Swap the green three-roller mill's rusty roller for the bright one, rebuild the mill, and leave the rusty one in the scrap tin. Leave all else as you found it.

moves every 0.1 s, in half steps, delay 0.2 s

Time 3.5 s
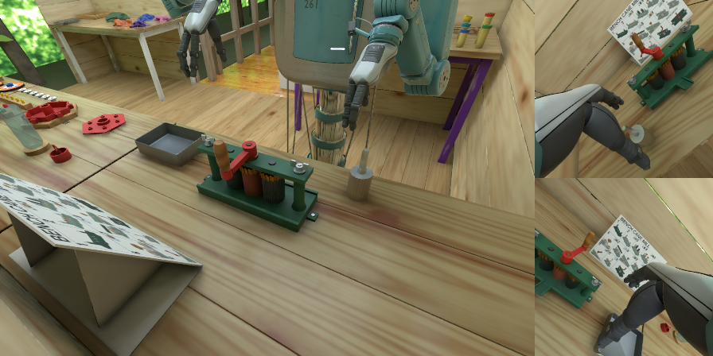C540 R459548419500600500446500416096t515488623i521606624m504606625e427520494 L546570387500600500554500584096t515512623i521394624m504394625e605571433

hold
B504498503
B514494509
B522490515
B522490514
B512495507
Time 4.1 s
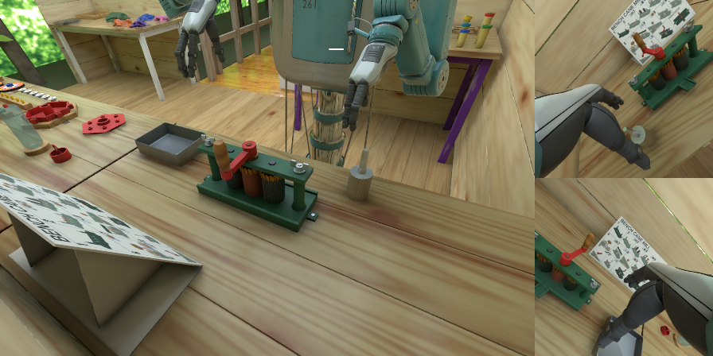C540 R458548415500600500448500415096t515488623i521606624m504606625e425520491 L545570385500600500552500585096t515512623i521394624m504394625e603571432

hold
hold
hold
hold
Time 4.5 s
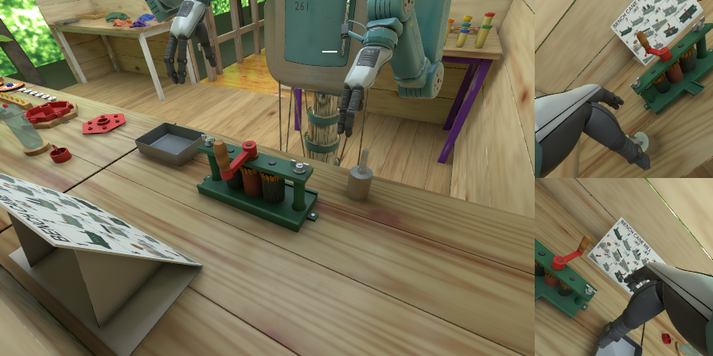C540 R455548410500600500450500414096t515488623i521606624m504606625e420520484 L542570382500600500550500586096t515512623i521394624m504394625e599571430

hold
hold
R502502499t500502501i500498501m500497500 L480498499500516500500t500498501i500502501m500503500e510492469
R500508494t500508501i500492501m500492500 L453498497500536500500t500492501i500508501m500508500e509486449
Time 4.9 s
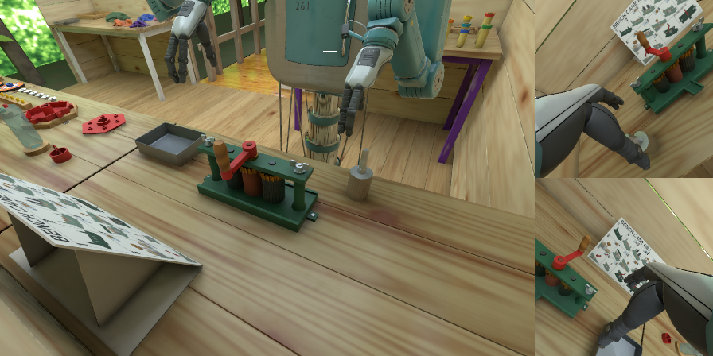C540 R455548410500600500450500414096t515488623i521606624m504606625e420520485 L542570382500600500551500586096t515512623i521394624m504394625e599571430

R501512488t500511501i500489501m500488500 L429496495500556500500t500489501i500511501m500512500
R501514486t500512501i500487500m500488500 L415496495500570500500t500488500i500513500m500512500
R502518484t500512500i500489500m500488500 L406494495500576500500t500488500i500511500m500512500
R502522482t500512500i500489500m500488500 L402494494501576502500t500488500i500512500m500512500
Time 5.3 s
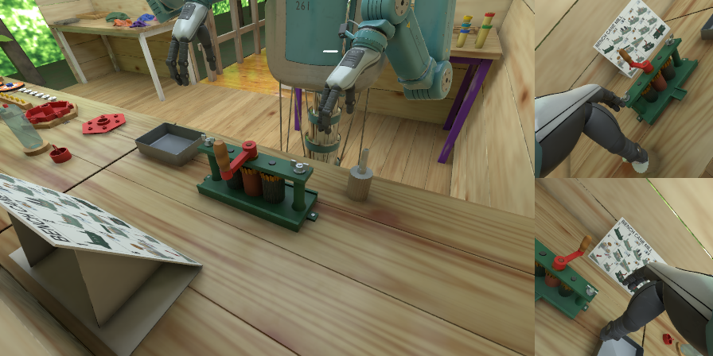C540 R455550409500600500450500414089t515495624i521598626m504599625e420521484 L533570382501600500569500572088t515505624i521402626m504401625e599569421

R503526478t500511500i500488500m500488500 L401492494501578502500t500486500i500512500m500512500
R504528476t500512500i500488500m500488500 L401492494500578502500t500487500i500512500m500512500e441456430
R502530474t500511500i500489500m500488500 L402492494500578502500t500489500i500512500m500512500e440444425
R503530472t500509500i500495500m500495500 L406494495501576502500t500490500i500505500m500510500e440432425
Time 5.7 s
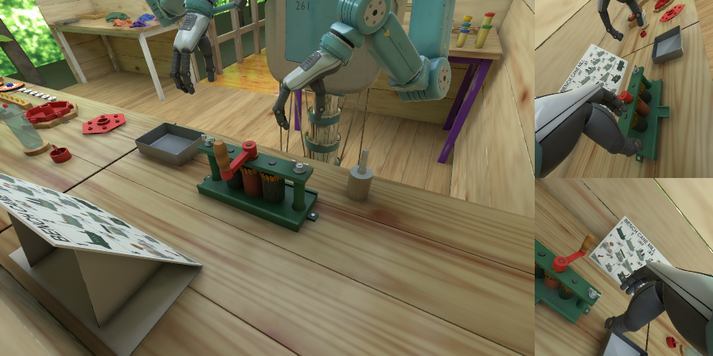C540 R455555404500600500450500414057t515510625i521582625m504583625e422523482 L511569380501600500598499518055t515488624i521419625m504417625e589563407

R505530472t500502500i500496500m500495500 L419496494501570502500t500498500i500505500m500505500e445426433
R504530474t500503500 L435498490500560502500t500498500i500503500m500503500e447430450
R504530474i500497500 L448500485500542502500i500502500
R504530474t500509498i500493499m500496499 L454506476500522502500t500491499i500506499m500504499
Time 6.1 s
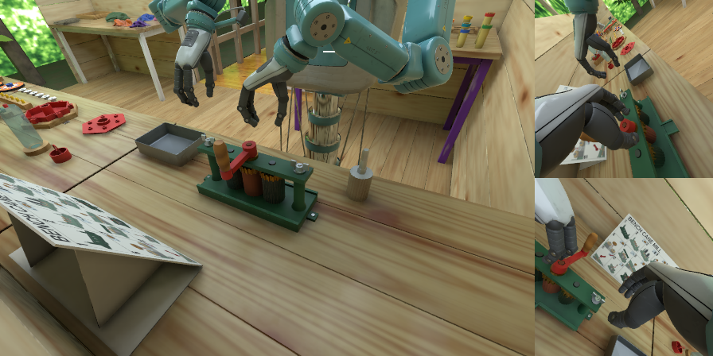C540 R456561399500600500450500414040t515519625i521574626m504574625e425526478 L493568379501600500594499466036t515479624i521427626m504428625e576549392

R504528476t500502500i500499500m500499500 L457516458500508502500t499500500i500501500m500501500
R503522478t500499500i500501500m500501500 L457526442500502500500t500493499i500505499m500503499
R502518482 L467542449t500502500i500498500m500499500
R501516486t500498500i500502500m500501500 L480552466
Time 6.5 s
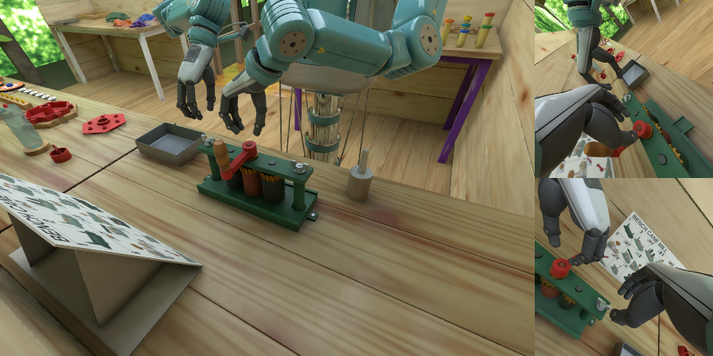C540 R457568393500600500450500414031t515524624i521569625m504571625e427529475 L483570372500600500588500452029t515476624i521431625m504431625e565540388

R502512490 L492554484
R501508494 L497546495
L500530500
R500502498
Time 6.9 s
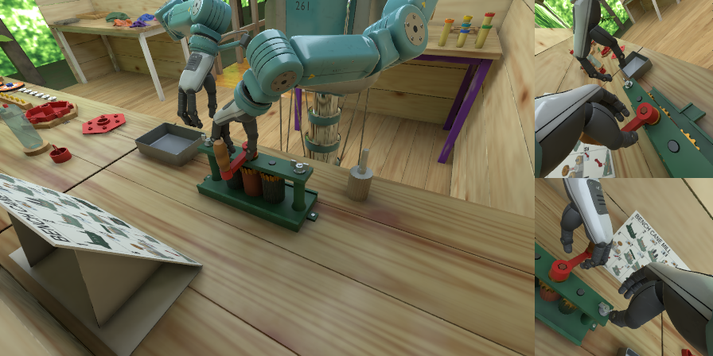C540 R457570391500600500450500414036t515521624i521572625m504572625e429531473 L479580366501600500588500452031t515476624i521430625m504430625e558535389

hold
R500500500
Lt500498500i500501500m500502500
L498502500t500496500i500504500m500504500
L498502500500502500500
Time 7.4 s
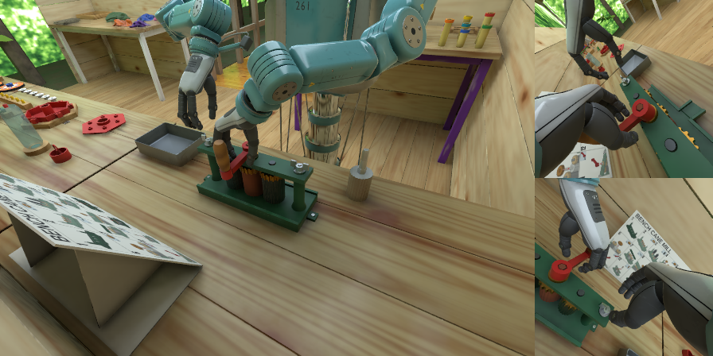C540 R457571390500600500450500414036t515521624i521572625m504572625e429531473 L479583366500600500588500452032t515477624i521430625m504430625e557536390

Lt500497500i500504500m500504500
Lt500497500i500504500m500504500
Lt500497500i500504500m500504500
Li500504500m500504500
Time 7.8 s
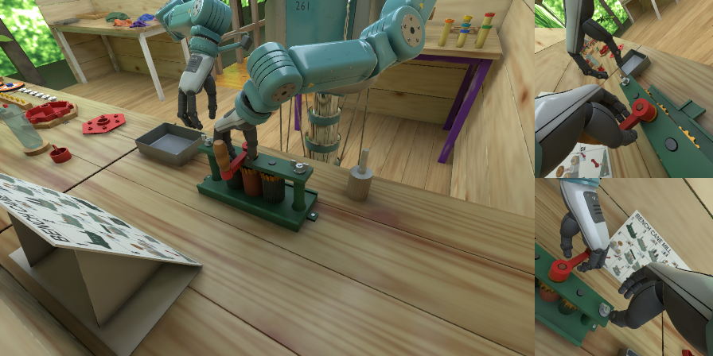C540 R457571390500600500450500414036t515521624i521572625m504572625e429531473 L479583366500600500587500451024t515473624i521434625m504434625e557535390

Lt500497500i500504500m500504500
Lt500497500i500504500m500504500
Lt500497500i500504500m500499500
Lt500497500i500499500
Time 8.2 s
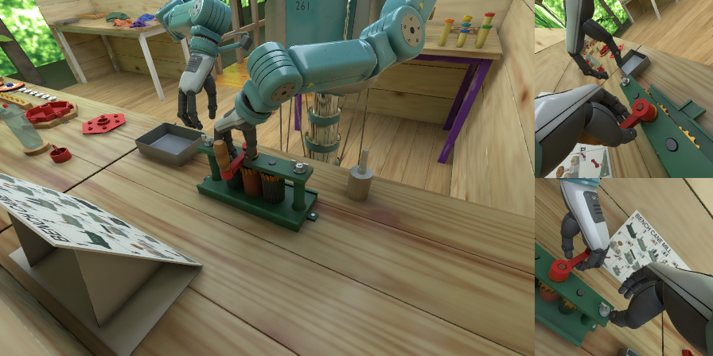C540 R457571390500600500450500414036t515521624i521572625m504572625e429531473 L479583366500600500587500451017t515470624i521438625m504438625e557535390

Li500502499m500501499
Lt501491498i500507498m500505499
Lt501485495i499512496m500508498
Lt501483494i499513496
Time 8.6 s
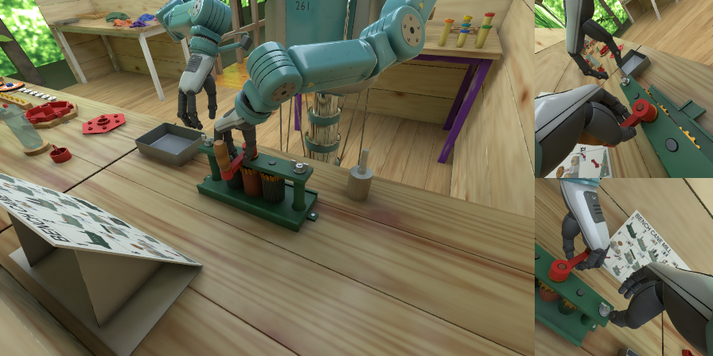C540 R457571390500600500450500414036t515521624i521572625m504572625e429531473 L479583366500600500587500451014t515468624i521439625m504438625e557535390

L500492500t501482493i499513495m500507497
L500484498t502483494
L499476498502500500500
L498476500502500499500
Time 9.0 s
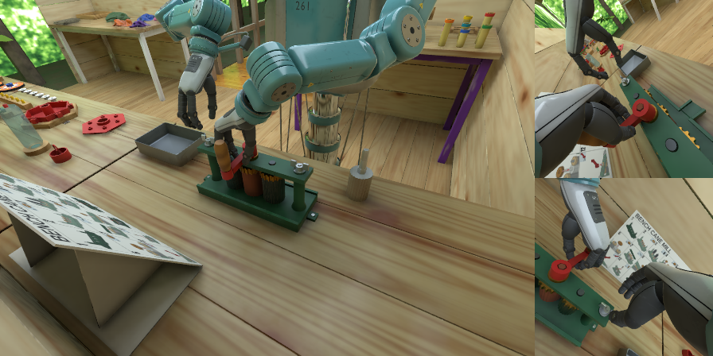C540 R457571390500600500450500414036t515521624i521572625m504572625e429531473 L479583366500600500587500451011t515466624i521441625m504440625e557535390

L500476500502500499500
L500474500
L500466500502500500500
L502460500
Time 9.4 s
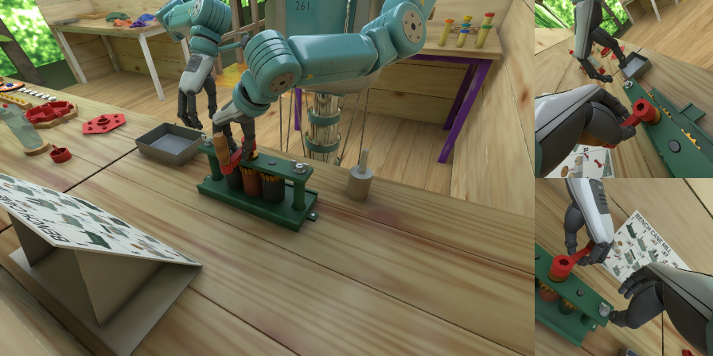C540 R457571390500600500450500414036t515521624i521572625m504572625e429531473 L479579366501600501587500451011t516467624i521441625m504441625e557534389

L509466498500494498500
L521478497500488498500
L549492496500476500500
L576498492500462500500
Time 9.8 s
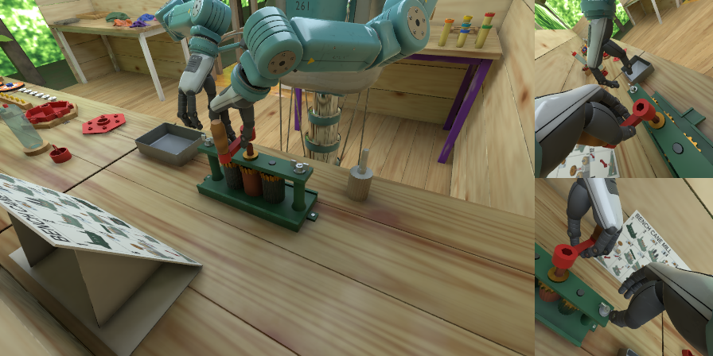C540 R457571390500600500450500414036t515521624i521572625m504572625e429531473 L479571366501600502588500452011t516467624i521441625m504441625e558532388

L599502490500450500500
L612500491500444500500
L618500490498442500500
L618500490498440500500t500482494
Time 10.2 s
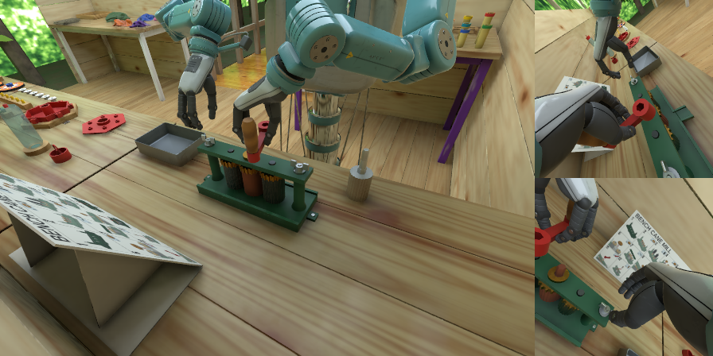C540 R457571390500600500450500414036t515521624i521572625m504572625e429531473 L491571364501600502596499471011t516466624i521441625m504441625e575543387

L618500488500440500500
L618500488500440500500
L616500490498438500500
L614502489498436500500
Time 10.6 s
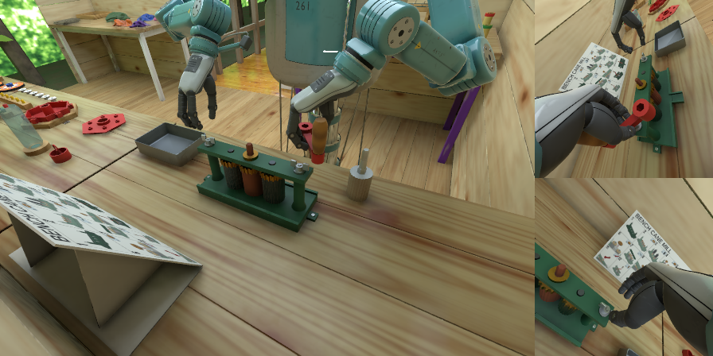C540 R457571390500600500450500414036t515521624i521572625m504572625e429531473 L519571362500600501598500520011t515467624i521441625m504441625e601552393

L614506489500440500500
L613510487500446500500
L611516486500454498500e572496557
L609522486500462498500e564494559
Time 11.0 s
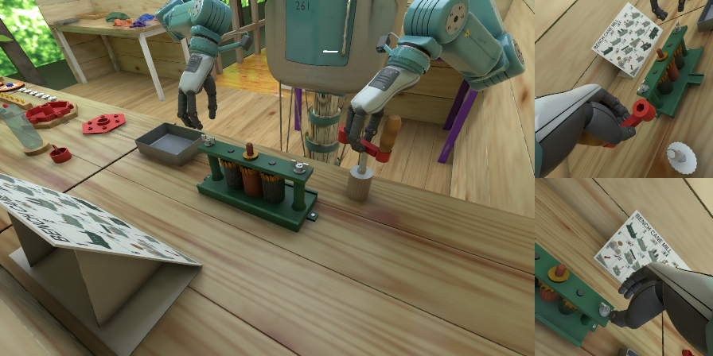C540 R457571390500600500450500414036t515521624i521572625m504572625e429531473 L544572359499600500579500561011t515467624i521441625m504441625e622553403

L594532488500468498500
L577544490500472498500
L549566494500482500500
L528586497500490500500
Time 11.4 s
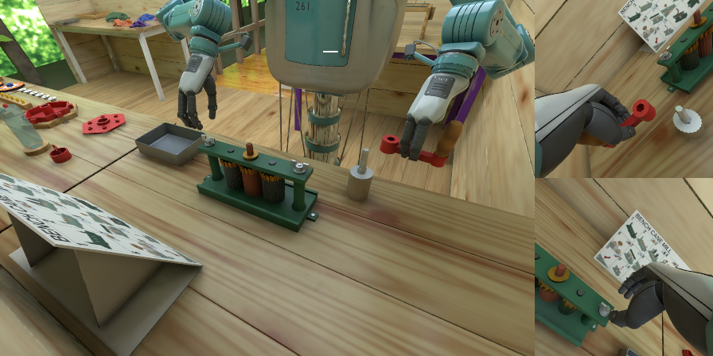C540 R457571390500600500450500414036t515521624i521572625m504572625e429531473 L564576356500600500560500580011t515467624i521441625m504441625e636552416

L513602499
L504612499
L500610500
L498600501
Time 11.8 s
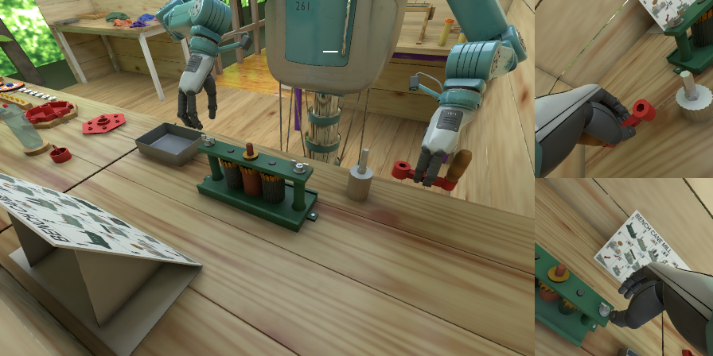C540 R457571390500600500450500414036t515521624i521572625m504572625e429531473 L574591355500600500550500587011t515467624i521441625m504441625e638555426

L498572501
L500542502
L500518500
hold
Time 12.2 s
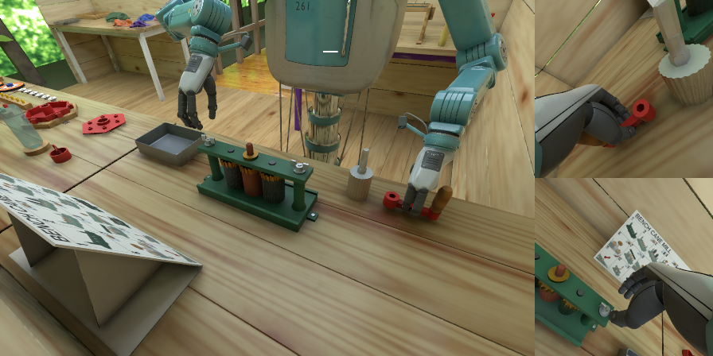C540 R457571390500600500450500414036t515521624i521572625m504572625e429531473 L574614355500600501550500587011t515467624i521441625m504441625e633560430

hold
L500502500t502486495i500509497m500505498
L500504500t500495499i500503499m500502500
Lt500501500i500499500m500499500
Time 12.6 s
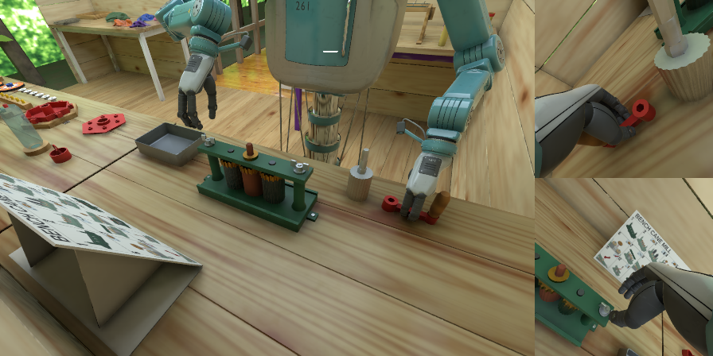C540 R457571390500600500450500414036t515521624i521572625m504572625e429531473 L574618355500600500550500587011t515467624i521441625m504441625e633560430

L500500502t500501500i500498500
L500482502t500502500i500498500m500498500
L500458500t500502500i500498500m500497500
L500426498t500505500i500495500m500494500
L500404500t500509500i500490500m500490500
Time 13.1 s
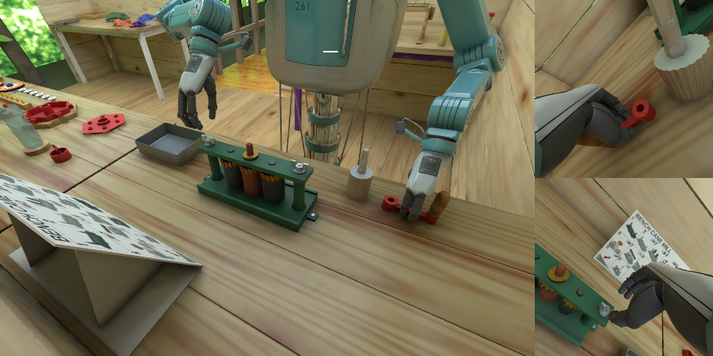C540 R457571390500600500450500414036t515521624i521572625m504572625e429531473 L574617355500600500550500587015t515469624i521439625m504439625e633560430

L500390500
L500390500i500493500
L493398502
L480410505
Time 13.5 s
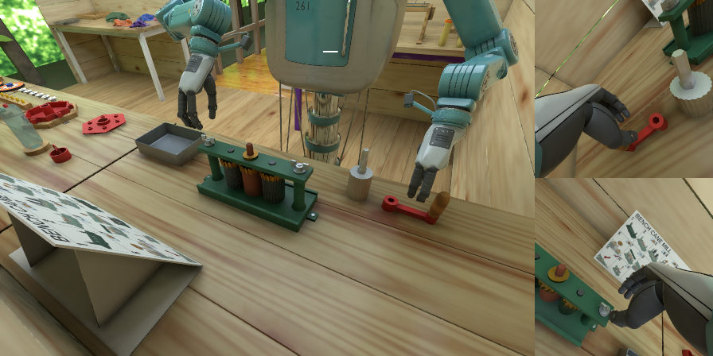C540 R457571390500600500450500414036t515521624i521572625m504572625e429531473 L574598355500600500550500587031t515476624i521431625m504430625e638556427

L460432513500498500500
L439454520500496500500
L417474529500494500500
L401486533500494500500
